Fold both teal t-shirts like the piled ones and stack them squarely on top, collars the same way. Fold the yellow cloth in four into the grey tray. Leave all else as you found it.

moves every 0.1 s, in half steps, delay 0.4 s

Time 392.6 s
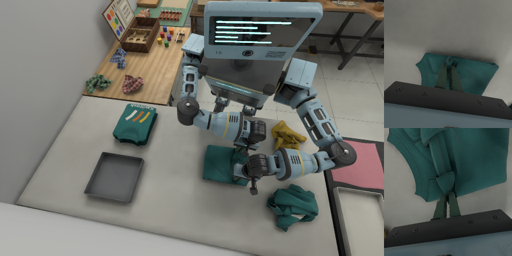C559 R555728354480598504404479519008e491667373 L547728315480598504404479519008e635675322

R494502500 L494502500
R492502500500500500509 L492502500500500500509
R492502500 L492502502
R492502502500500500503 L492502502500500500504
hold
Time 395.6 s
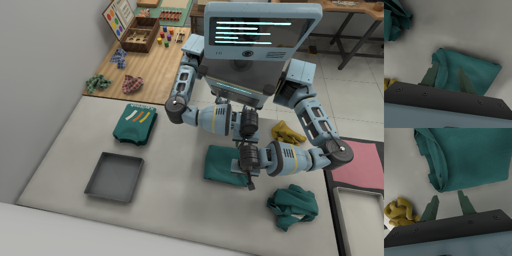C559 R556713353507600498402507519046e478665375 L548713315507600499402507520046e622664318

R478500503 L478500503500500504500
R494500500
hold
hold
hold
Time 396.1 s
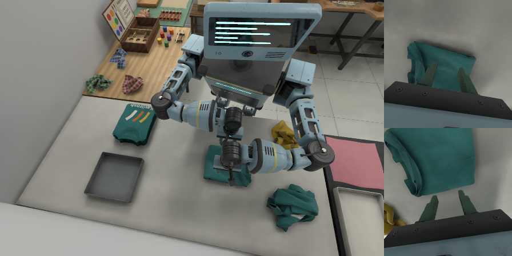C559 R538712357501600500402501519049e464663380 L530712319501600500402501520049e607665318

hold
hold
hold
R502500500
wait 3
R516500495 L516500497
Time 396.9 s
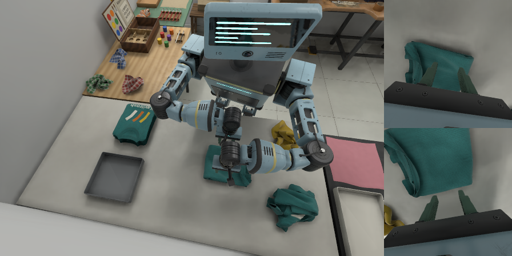C559 R537712357500600500402500519049e463663381 L529712319500600500402500520049e607665318

R533502490 L536500494
R553504485 L556502491e554496501
R565506482500502500497 L566506490500500500497
R565508482 L566510490
R559512485 L562514490
R553514487 L554512491
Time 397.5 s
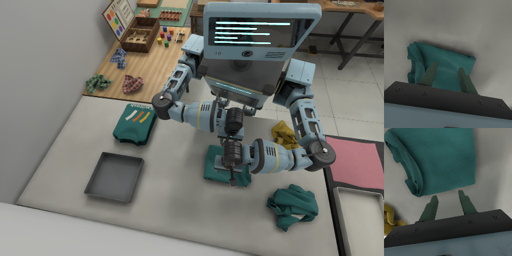C559 R540712356500600500402500519049e467663379 L533712318500600500402500520049e610665318

R549520489 L550518493
R543534490 L546532493
R538546492 L540548492
R524550495 L522550495
R508546498 L508546498
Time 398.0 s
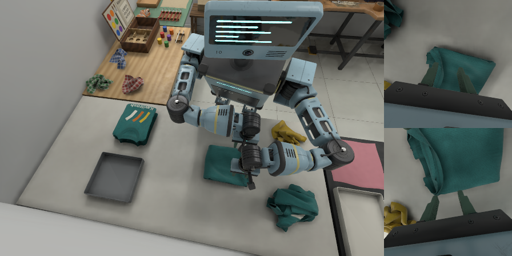C559 R557715352500600501402500520046e483664374 L549715315500600500402500520046e627666319

R500536500 L500536500
R500526500 L500526500e502504500
R500514500 L500514500
hold
L500500500
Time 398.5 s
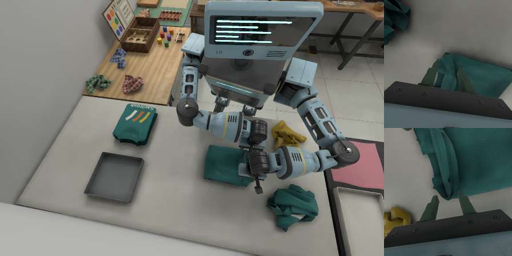C559 R565726350500600500402500520046e491669373 L557726314500600500402500520046e635672321

R500500500500500500490 L500500500500500500486
R500500500500500500490
R500500500500500500494
hold
hold
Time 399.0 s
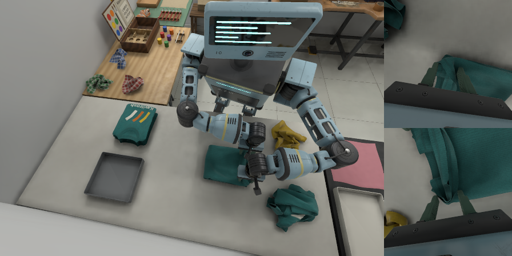C559 R565729350500600500402500520046e491672373 L557729314500600500402500520046e635672321

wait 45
R500500500500500500490 L500500500500500500490
R500500500500500500490 L500500500500500500490
R500500500500500500490 L500500500500500500490
R500500500500500500496
hold
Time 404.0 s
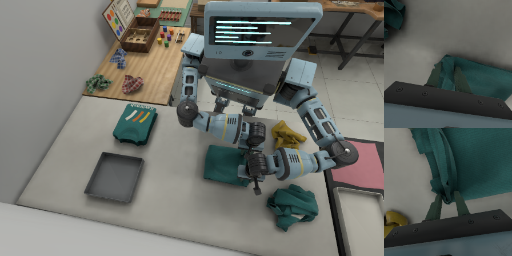C559 R565729350500600500402500520031e491672373 L557729314500600500402500520032e635672321

hold
R500500500500500500492 L500500500500500500492
R500500500500500500492 L500500500500500500492
R500500500500500500495 L500500500500500500495
hold
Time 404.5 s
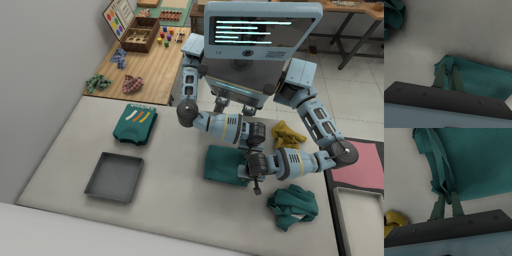C559 R565729350500600500402500520017e491672373 L557729314500600500402500520015e635672321

hold
hold
hold
hold
hold
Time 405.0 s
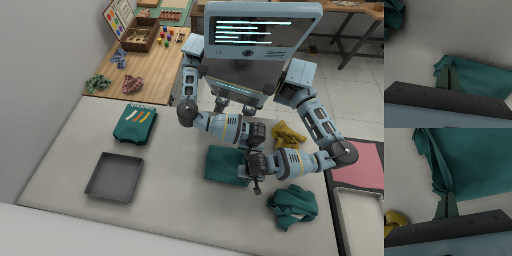C559 R565729350500600500402500520004e491672373 L557729314500600500402500520004e635672321

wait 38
R496486500 L494486500
R488470503 L488470503
R480452507 L480452503
R472442510 L472442504
R469440510 L466440506
R465442510 L462444506
R461444510 L458446504
R455448513 L454448507
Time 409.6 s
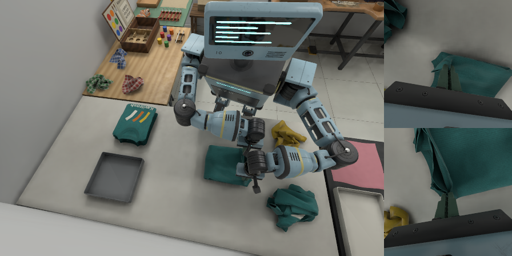C559 R562722351501600500402501520004e488669373 L554722314500600500402500520004e633670320

R451450515 L450450507e450468495
R449454515 L446452509
R447458513 L444458509
R445464513 L442464509
R441466511e447464525 L440466509
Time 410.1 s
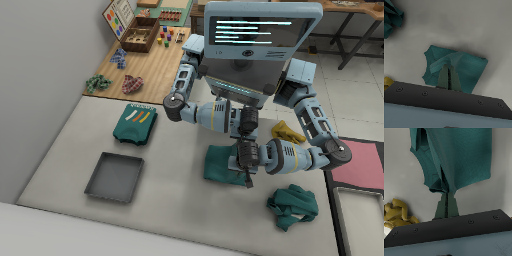C559 R551707354500600500402500520004e478661375 L543707316500600500402500520004e622664318

R441468511e446458529 L441468511
R445474513e447472527 L445474511e446476509
R451478511 L450478509e453476511
R460486508 L460486506
R474494505 L472496504
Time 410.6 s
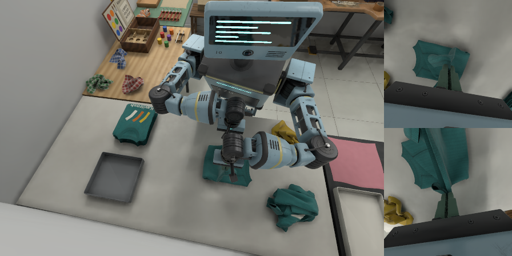C559 R536696357500600500402500520004e464653381 L528696319500600500402500520004e606657318

R488498503 L486500501
R496498500
hold
hold
hold
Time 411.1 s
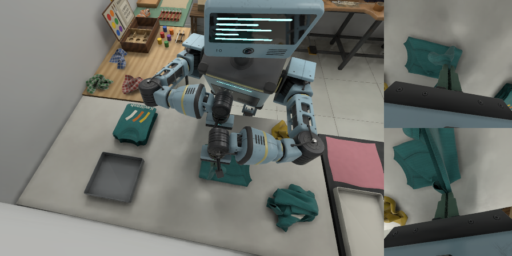C559 R525692360500600500402500520004e454649387 L517692321500600500402500520004e593653320

hold
hold
hold
hold
hold
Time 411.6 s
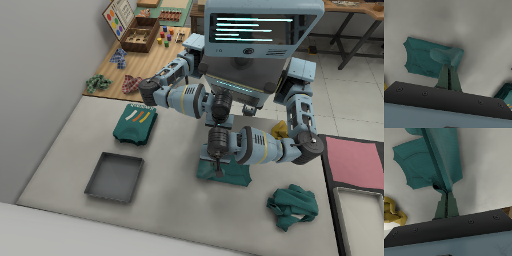C559 R525692360500600500402500520004e453649388 L517692321500600500402500520004e593653321

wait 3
R514502497 L512502497500500502500
R530506494 L524506497500500504500
R546514491 L538514494502500508500
R555518489500500502500 L546518491503500510500
R557522487 L550522491503500512500
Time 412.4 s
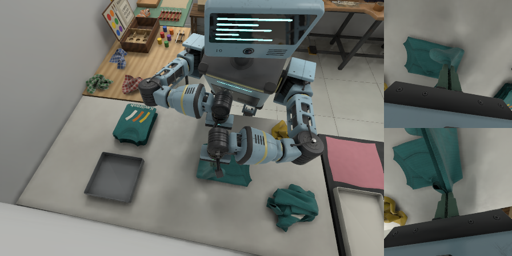C559 R525692360500600500402500520004e453649388 L517692321500600500402500520004e593653321

R555524489500500502500 L548524491503502514500
R552528491500500502500 L544526492503502514500
R548530491500500502500 L544530492503500516500
R543534490500500504500 L544534492503500518500
R544538492 L544536492505500520500
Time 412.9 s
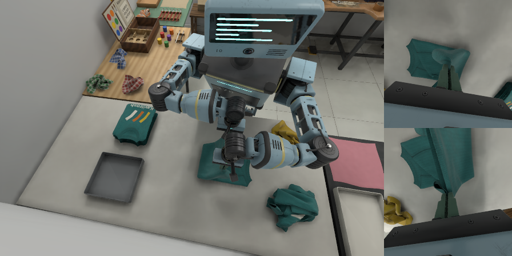C559 R538697357499600501402499520004e464650381 L528697319491600502402491520004e607658318

R542542492500500504500 L542540494505500522500
R538544492 L538544494503500522500
R534546492500500502500 L534548494503500520500
R530548494500500502500 L530548494505500518500
R524552495500500504500 L526550495503500516500
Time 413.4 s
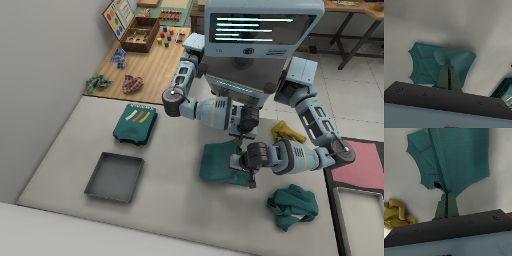C559 R551706354496600501402496520004e478653376 L540706317475597505405474519004e627667319

R522554495 L522552495503500514500
R518550497 L518550497503500510500
R514544497e514540497 L514544497500500508500
R508536498500500502500e512542497 L510536497500498506500e519512509
R506524500e508534500 L506524500
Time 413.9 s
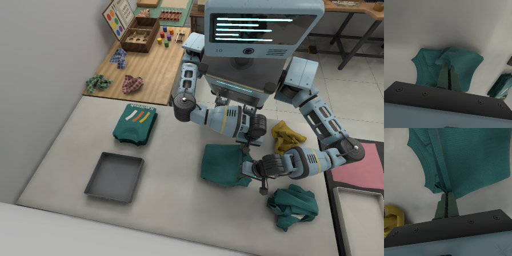C559 R559719353492600502402492520004e488659374 L548719315459591508411458518004e645676326

R502510500 L502508498500500502500
hold
hold
hold
R498494500 L496488502500500496500
